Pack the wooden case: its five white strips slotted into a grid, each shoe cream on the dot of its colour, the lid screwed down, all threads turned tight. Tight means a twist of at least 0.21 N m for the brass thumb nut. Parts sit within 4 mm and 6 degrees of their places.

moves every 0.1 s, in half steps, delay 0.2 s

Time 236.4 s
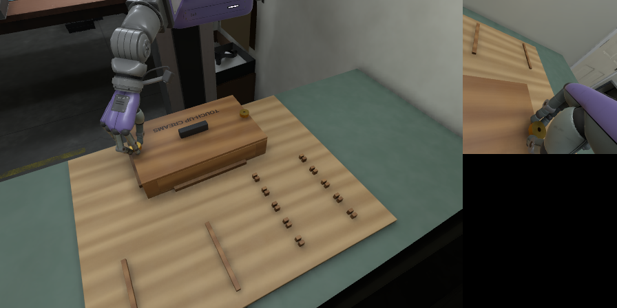C549 R441621363499600499473499404018t515530622i524561623m506565623r492528564l483531557e450566415

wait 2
R500500500
R500504500500504500500
R498504500500526500500
R498502500500552500500
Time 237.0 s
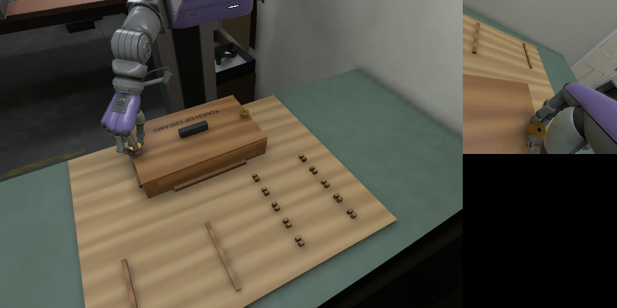C549 R441622363499600499473499404018t515529622i524561623m506565623r492528564l483531557e450567415

R498502500502576500500
R498502500502594500500
R498502498500604500500
R496502501500604500500
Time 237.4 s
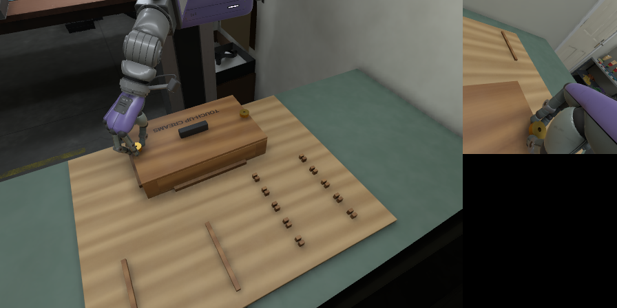C549 R441622363500600500435500424018t515530621i524561623m506565623r492528564l483531557e460567409

R496502501500606502500
R497502503502606502500
R497502503502604500500
R497502505502604500500
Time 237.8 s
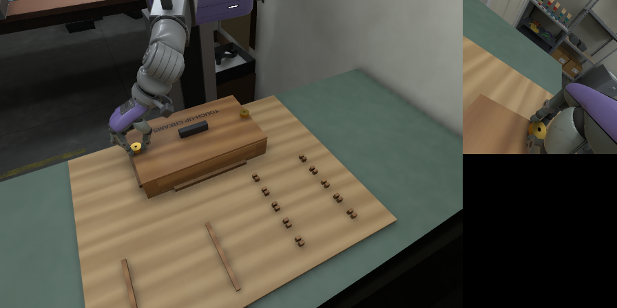C549 R440622363500600500400500492018t515530622i524561623m506565622r492528564l483531557e468567391

R499500504502606500500
R499502504502604500500t500511497m500492497
R499502504502588500500t500504499i500499500m500497499r500500499
R501500504502568500500t499500500i500501500m500501500r500500501l500500499
